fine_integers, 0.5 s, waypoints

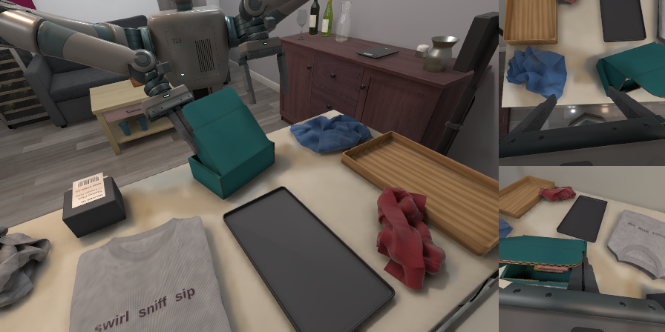R 652 -62 129, 61 36 -71, 47 -88 -4, 2. L 496 202 170, 35 7 -93, 34 -94 6, 128. Base. Camera 1243 -39 504, -77 15 -62, 25 96 -7
65216,-6157,12935,-26424,-6369,-10689,202,49621,20160,16968,-30319,-5496,-5667,12800,0,0,0

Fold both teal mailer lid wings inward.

65023,-6301,11635,-25657,-6378,-11827,292,56943,22225,18762,-33769,-3183,-3482,12800,-4,-5,3
